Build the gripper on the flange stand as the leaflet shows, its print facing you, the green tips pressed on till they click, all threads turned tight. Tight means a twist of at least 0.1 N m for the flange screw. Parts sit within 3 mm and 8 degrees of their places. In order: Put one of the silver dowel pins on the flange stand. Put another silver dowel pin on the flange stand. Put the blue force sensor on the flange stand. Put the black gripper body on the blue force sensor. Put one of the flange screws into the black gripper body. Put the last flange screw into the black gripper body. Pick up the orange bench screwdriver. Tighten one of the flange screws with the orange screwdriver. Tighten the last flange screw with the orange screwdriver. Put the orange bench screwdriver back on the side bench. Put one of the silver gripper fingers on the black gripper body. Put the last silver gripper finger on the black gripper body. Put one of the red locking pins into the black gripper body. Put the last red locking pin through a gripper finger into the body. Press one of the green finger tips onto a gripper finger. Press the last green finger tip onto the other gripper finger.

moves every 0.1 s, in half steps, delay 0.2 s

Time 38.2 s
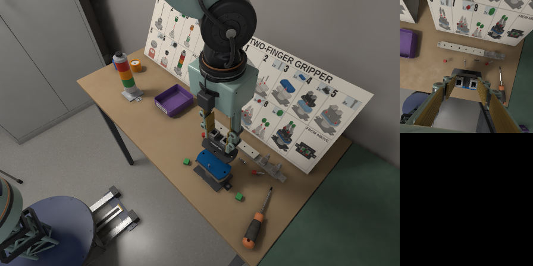C554 R517627340504600502574498433063e426465326

R494510493
R499502502
hold
hold
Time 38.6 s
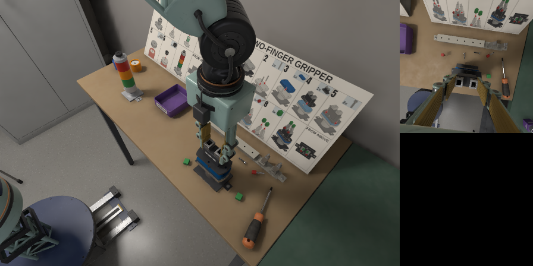C554 R513631334500600500570500429063e428466323

hold
R500500500500502500500
R500504500
R500508500
R498508499
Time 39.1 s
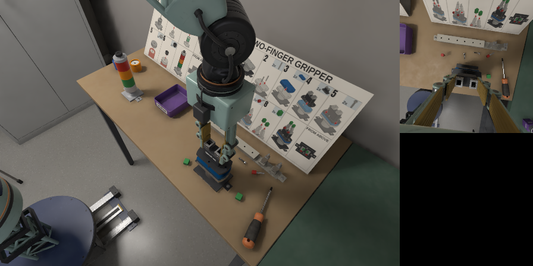C554 R514631334500600500570500429063e428466323

R498508499
R500508500
R500510500
R500510500
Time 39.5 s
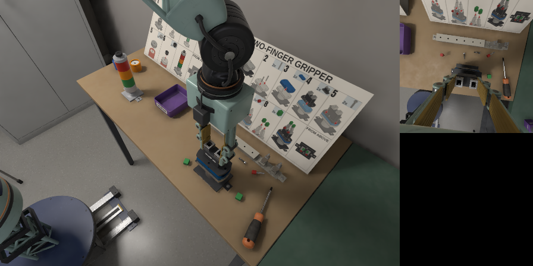C554 R513634334500600500570500428063e429467324

R500508500
R500508500
R500506500
hold
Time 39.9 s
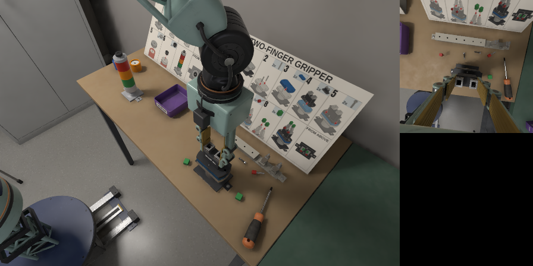C554 R513636334500600500570500428063e430469324

hold
hold
R500502500500500500513
hold
hold
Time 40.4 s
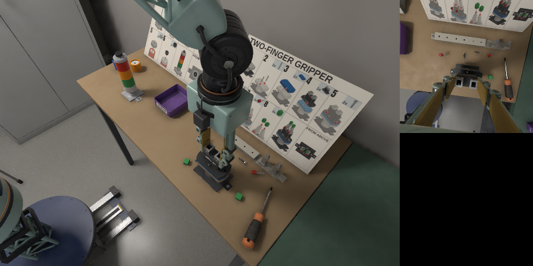C554 R513637334500600500570500428063e431469324

hold
R500492500
R500480500
R497458501
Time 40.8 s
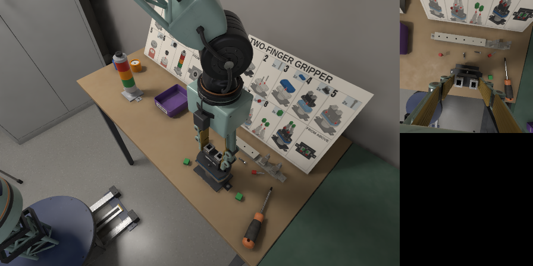C554 R514637334500600500570500428076e431469324

R496436505
R486428518499496502460
R475436539499490502460
R465464561500486504460
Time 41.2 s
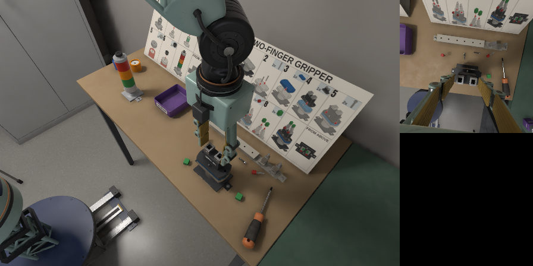C554 R513630335500600500570500428076e427465323

R462496577500482504460
R475528579500482504472
R495550572498482504500
R525570554501484503500
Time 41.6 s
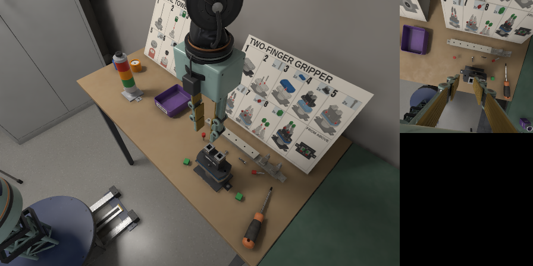C554 R507621345499600500576501435037e420459329

R551590537502488501500
R572600520503492499500
R584608508504496495500
R580598497
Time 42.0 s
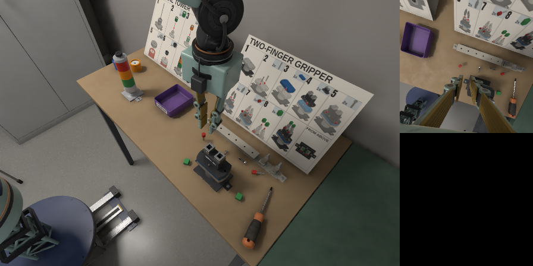C554 R510634357497600498583502444024e428470338

R560578493503498493500
R537550494
R517528496
R505510498
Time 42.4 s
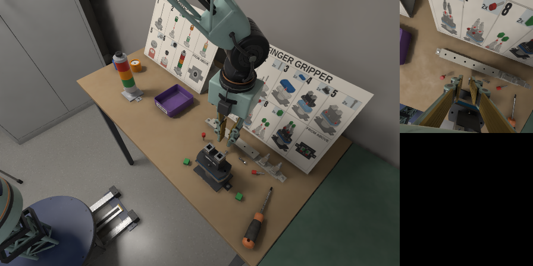C554 R525654358497600499584502446024e443489339

hold
R501500498
hold
hold
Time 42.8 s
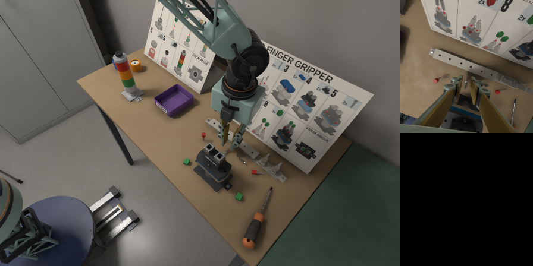C554 R527657358499600500584501446024e444492339

R500506500
R500514500
R500528500
R500534500
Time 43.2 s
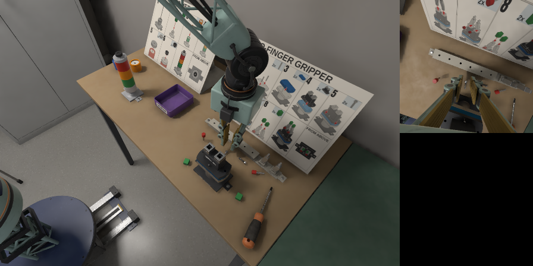C554 R528658358500600500584500446024e444491339

R502530501
R503518499
R500508500
hold
